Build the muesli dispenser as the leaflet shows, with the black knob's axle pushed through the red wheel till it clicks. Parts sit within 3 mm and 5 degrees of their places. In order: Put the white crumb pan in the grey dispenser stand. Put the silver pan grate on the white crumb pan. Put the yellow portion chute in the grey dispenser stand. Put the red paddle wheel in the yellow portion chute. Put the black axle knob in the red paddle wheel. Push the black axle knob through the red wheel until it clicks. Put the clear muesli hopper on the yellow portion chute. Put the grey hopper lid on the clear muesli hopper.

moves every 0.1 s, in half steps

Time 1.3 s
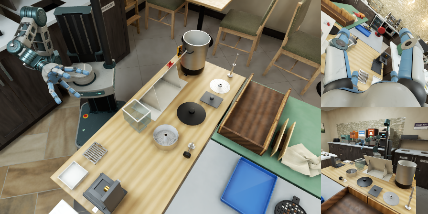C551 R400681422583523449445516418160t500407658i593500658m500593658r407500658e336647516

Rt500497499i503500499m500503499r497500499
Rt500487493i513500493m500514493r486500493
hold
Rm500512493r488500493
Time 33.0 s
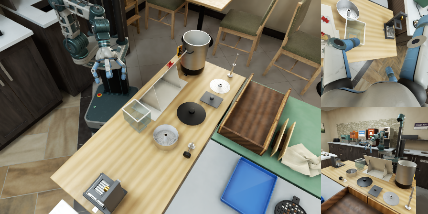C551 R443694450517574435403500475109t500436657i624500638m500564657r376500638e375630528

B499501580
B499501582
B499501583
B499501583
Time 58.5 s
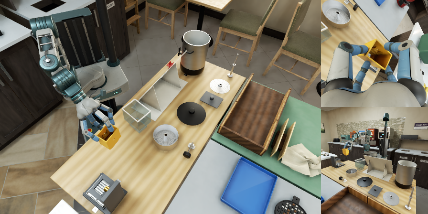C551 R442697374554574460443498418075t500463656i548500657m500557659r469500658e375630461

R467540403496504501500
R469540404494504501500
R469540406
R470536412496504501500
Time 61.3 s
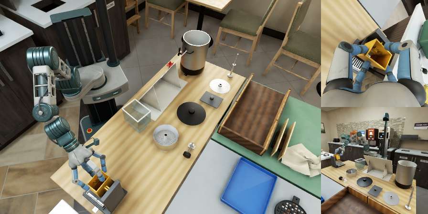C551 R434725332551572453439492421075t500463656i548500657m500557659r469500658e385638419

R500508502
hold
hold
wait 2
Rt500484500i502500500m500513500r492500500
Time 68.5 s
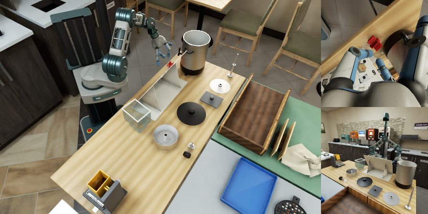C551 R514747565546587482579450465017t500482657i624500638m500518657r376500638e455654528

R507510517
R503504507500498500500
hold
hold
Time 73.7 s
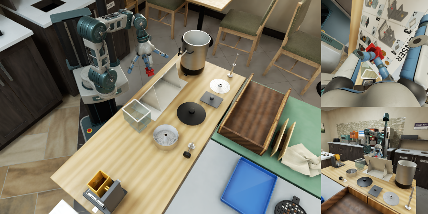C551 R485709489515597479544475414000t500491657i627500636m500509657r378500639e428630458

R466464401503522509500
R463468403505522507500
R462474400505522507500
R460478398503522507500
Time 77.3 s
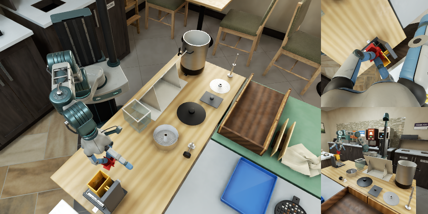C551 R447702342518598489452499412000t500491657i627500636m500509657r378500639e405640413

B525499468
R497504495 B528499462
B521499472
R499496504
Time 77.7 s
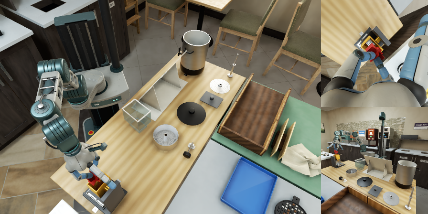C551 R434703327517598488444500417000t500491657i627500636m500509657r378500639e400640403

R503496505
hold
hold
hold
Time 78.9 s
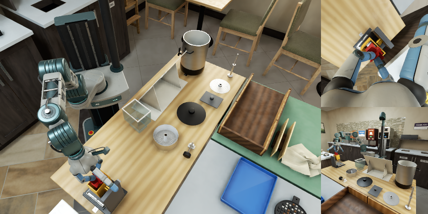C551 R436711328518598488443500418000t500491657i627500636m500509657r378500639e401640402

hold
hold
R500500500
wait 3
R500508500
R498514502
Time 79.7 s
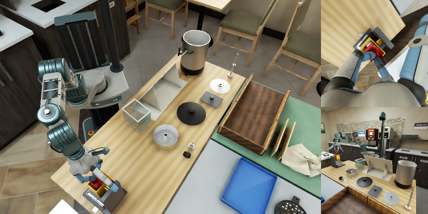C551 R436711328518598488443500418000t500491657i627500636m500509657r378500639e401640402

R495514503500502500500
R493510503
R496506501502500502500
R500504500505500507500
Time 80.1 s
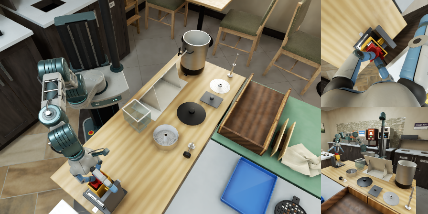C551 R435714328517598489443501418000t500491657i627500636m500509657r378500639e400640403

R504502499507500509500
R507502497506500511500
R505502495506500511500
R505504495508500511500
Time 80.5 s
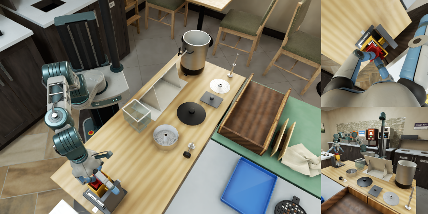C551 R436714328510599494443500418000t500491657i627500636m500509657r378500639e405642399

R505504497508500511500
R507504497506500511500
R507510497
R505518497501500504500
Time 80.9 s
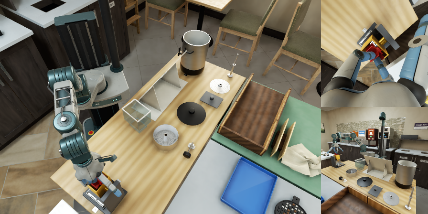C551 R437715327503600498443501418000t500491657i627500636m500509657r378500639e410645396

R502524498
R502528500
R502528500
R500526500
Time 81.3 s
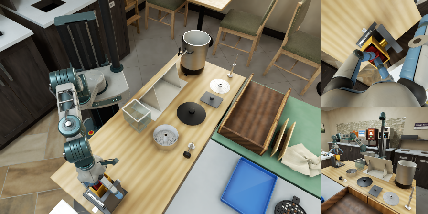C551 R437722327502600499443500418000t500491657i627500636m500509657r378500639e411646395

R500522500
R500518500
hold
R500502500
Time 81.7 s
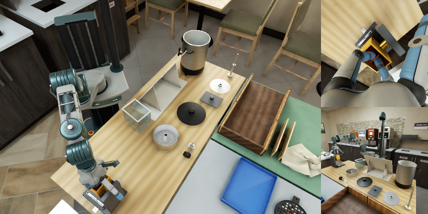C551 R437725327502600499443500418000t500491657i627500636m500509657r378500639e411647394

hold
hold
hold
R500498500t500500501m500500501
R500494500t500500501m500501500
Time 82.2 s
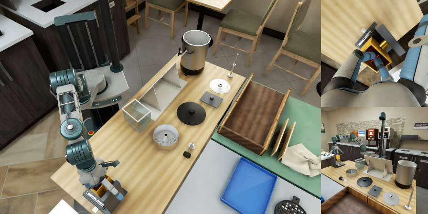C551 R437725327502600499443500418001t500490658i627500636m500510657r378500639e411647394

R500488500t500498500m500502500
R500482500t500496499m500504499
R498474502t500493499i499500501m500506499r499500500
R498468502m500505500
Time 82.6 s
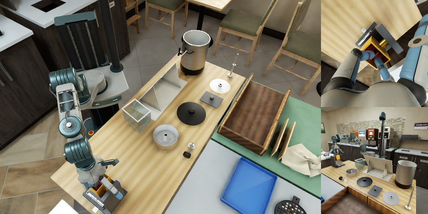C551 R437722327502600498443500418009t500486657i627500636m500514657r378500639e411646395

R500464502i498500502
R500464500r499500499
R498472500m500501500
R498480500i499500501
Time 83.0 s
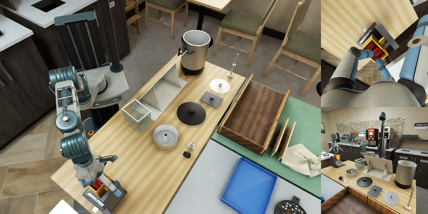C551 R437714327502600498443500418015t500483657i625500637m500517657r377500638e411645396

R500488500
hold
hold
hold
Rt500491499i502500498m500506500r513500510
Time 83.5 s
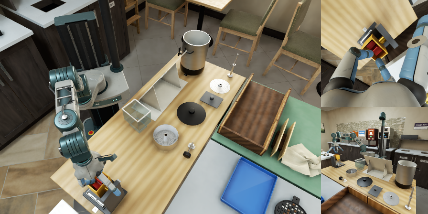C551 R437713327502600499443500418015t500483657i624500638m500517657r376500638e411645396

Rt500490499
Rt500488500i502500498m500506499r513500510
Rt500485501m500506499r514500509
Rt500484502m500507500r514500508
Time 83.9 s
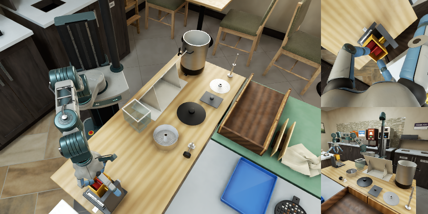C551 R437713327502600499443500418037t500468657i626500636m500524656r392500650e411645396

Rt500483501m500508501r514500508
Rt500484500m500509501r515500507
Rm500509501r513500505
Rm500509501
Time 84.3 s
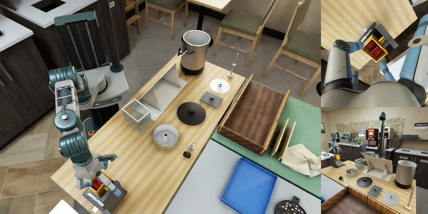C551 R437713327502600499443500418067t500448658i626500636m500534657r409500659e411645396

Rm500510501r507500502
Rm500510500r507500502
Rm500509500r506500501
R504500503m500509500r505500501
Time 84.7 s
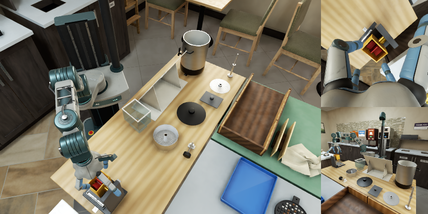C551 R437713327502600499443500418080t500446658i626500636m500546658r417500661e411645396

R524502512500494498500m500508500r504500500
R549502524500488498500r505500500
R573502536502484500500m500503499r505500500
R588502545502480500500r505500500e534500514
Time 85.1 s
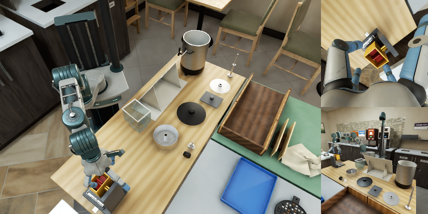C551 R446713332503600499449501414088t500446658i626500636m500553658r423500661e414644398

R595504548500478498500r506500500
R595508548500478498500r506500500
R597516548502478498500r505500500
R595526548502478498500r505500500
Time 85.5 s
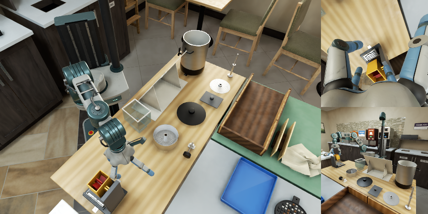C551 R467715342504600500464502407088t500446658i626500636m500553657r430500661e424644401

R590536545500480498500r505500499
R588542545500480498500r505500499
R588548545502480500500r505500499
R588552543502480500500r505500499
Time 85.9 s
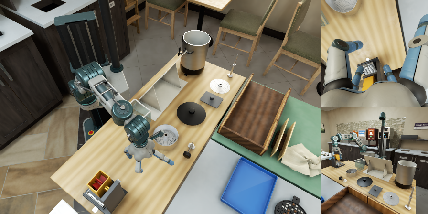C551 R487724352504600502478503402088t500446658i626500636m500553657r436500660e435647402

R586552543500480498500r505500499
R586550543500480498500r505500499e552530504
R586548543500480498500r505500499
R586548543500480498500r505500499
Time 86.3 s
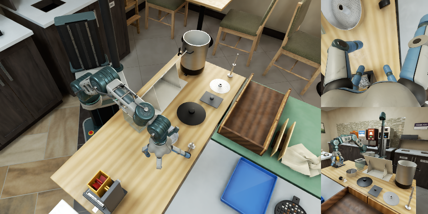C551 R505735361503600503493504400088t500446658i626500636m500553657r442500659e448654403

R590544545500480498500r505500499
R592540547500480498500r503500499
R592536545500480498500
R590532545500480498500
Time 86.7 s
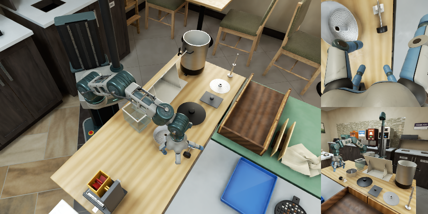C551 R523743370504600505507504400088t500446658i626500636m500553657r446500658e463662406

R582530542500480498500
R575526537500482498500
R560520528500486498500
R547516524500490500500
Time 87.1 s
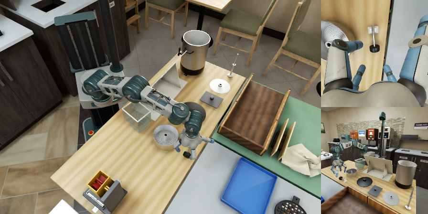C551 R541750380503600506522505402088t500446658i626500636m500553657r446500658e477672409

R532512515500494500500
R521508509500496498500
R510502504
hold
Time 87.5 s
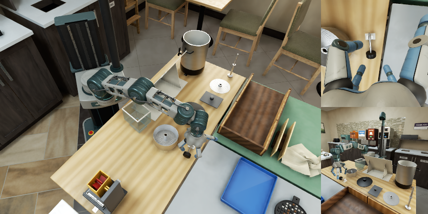C551 R546752382503600506525505403088t500446658i626500636m500553657r446500658e481676411

hold
hold
R498500500
hold
hold
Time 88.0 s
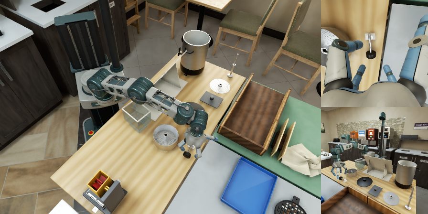C551 R546752382504600506525505403088t500446658i626500636m500553657r446500658e481676411

R500500500
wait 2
Rt500509500i497500503
Ri488500511
Ri488500511
Ri487500510
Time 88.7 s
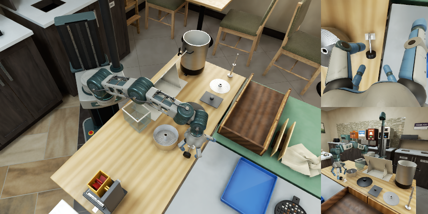C551 R546752382504600506525505403080t500455658i616500645m500553657r446500658e481676411

Ri487500509
Ri486500509
Ri486500508
Ri485500507
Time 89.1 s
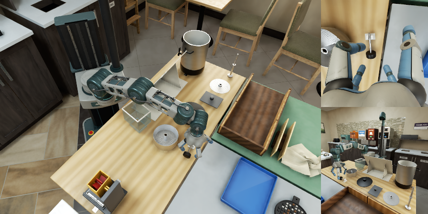C551 R546752382504600506525505403079t500455658i602500655m500553657r446500658e481676411

Ri487500506
Ri488500505
Ri489500504
Ri493500502
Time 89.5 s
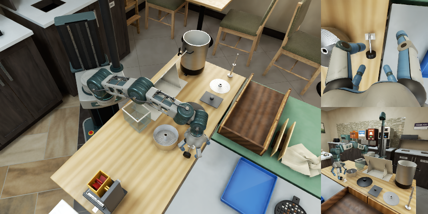C551 R546752382504600506525505403079t500455658i585500662m500553657r446500658e481676411

R498500500i495500501
R491500505500498500500i496500501e488496498
R483500507500496500500i495500501
R483500507500496500500i495500501
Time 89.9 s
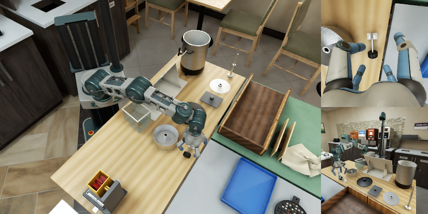C551 R544752383503600506526505404079t500455658i579500663m500553657r446500658e479674410

R487500506
R495500505500498500500i496500500
Ri496500500
Ri496500500
Ri495500500
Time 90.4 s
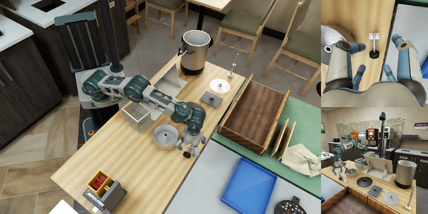C551 R543752384503600506528505404079t500455658i574500663m500553657r446500658e477673411

Ri495500500
Ri495500500
Ri495500500
Ri495500500
Ri495500500
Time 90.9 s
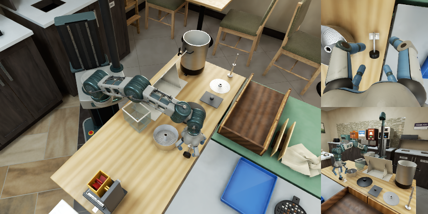C551 R543752384503600506528505404079t500455658i565500663m500553657r446500658e477673411

Ri495500499
R498502500i496500499
R498520500i496500499
R500540502500498500500i495500499
R501554504500496500500i495500499
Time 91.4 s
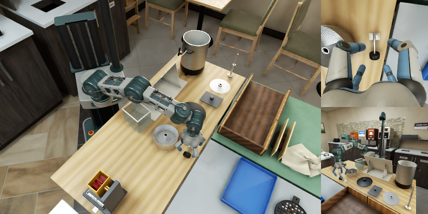C551 R543756384503600506528505404079t500455658i559500662m500553657r446500658e478674410

R501554504i495500499
R500548502i495500499
R500540502i495500499
R502528502i495500498
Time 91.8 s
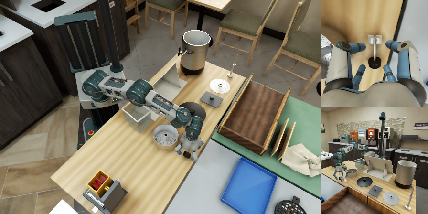C551 R543767385503600506529505404079t500455658i553500661m500553657r446500658e479679410

R500518502i496500498
R500508500i496500498
Ri495500498
hold
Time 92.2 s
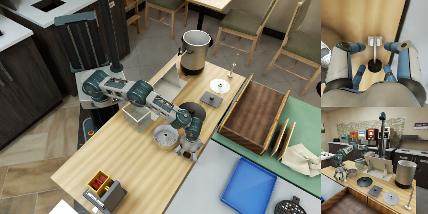C551 R543769385503600506529505404079t500455658i548500659m500553657r446500658e480680410

hold
Rm500490501r511500500
hold
Rm500490500r511500500
Rm500492500r508500500
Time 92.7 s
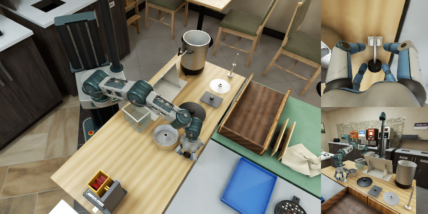C551 R543769385503600506529505404070t500455658i546500658m500544658r456500658e479680410

hold
Rm500496500
Rm500494499r505500499
Rm500492498r506500498
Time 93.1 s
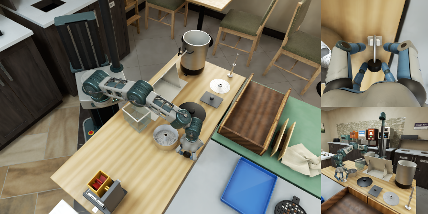C551 R543769385503600506529505404067t500455658i546500658m500541658r460500658e479680410

Rm500490497r508500497
Rr508500497
Rm500490497r509500497
Rm500490497r510500497
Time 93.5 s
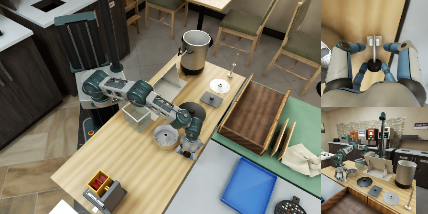C551 R543769385503600506529505404065t500455658i546500658m500539658r460500657e479680410

R500494500
R500474500
R496448501e488476500
R482426509500504500500e473452504
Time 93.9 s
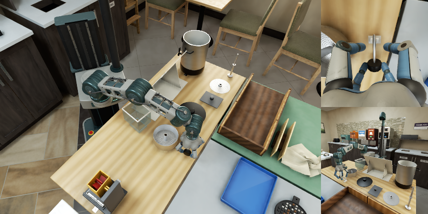C551 R542762385503600506529505404065t500455658i546500658m500539658r460500657e478677411

R467412517500508500500e460432508
R457406525500512502500e449424516
R449406528500514502500
R443410527500516502500
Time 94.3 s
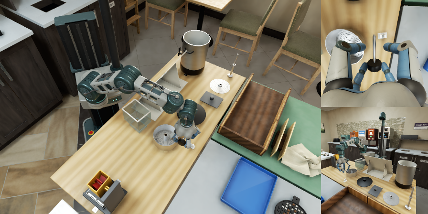C551 R533742390504600505520504402065t500455658i546500658m500539658r460500657e467661414

R438412522500518502500
R426420516502524502500
R416432508502528502500
R404448494502532502500
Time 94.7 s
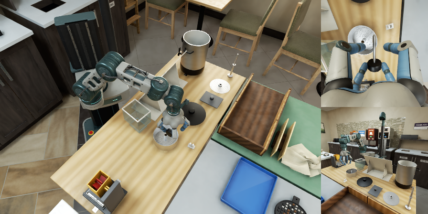C551 R519728393505600504505504400065t500455658i546500658m500539658r460500657e451647418

R399466483500536502500
R397482475500538502500
R397492471501538504500
R398498469501538504500
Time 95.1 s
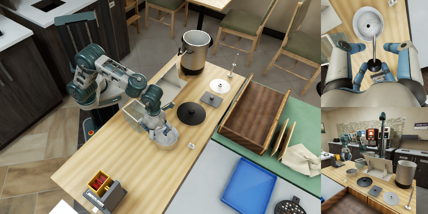C551 R494723388504600502474503404065t500455658i546500658m500539658r460500657e433638419

R400500467500538502500
R398500469500538502500
R398500469500538502500e430490505
R400500467499538504500
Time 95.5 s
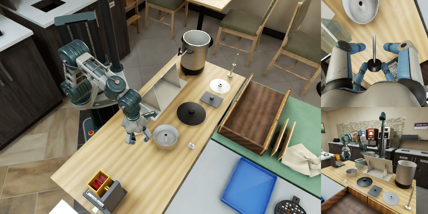C551 R472723381504600500447502415065t500455658i546500658m500539658r460500657e417635421

R398498467501536504500
R400498467502536502500
R400500467500538502500
R400500467500538502500
